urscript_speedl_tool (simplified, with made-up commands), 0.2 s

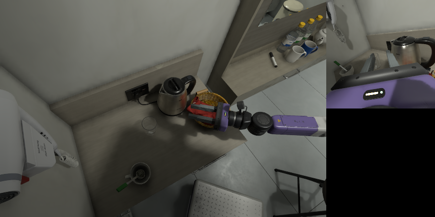R 138 619 320, -95 14 28, 29 4 96, 40. Camera 806, 2 88 47, 100 -2 0

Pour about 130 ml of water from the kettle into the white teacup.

speedl(in_tool([0.023, 0.210, -0.114, -0.51, -0.30, 0.04]), a=5)
rq_move(164)
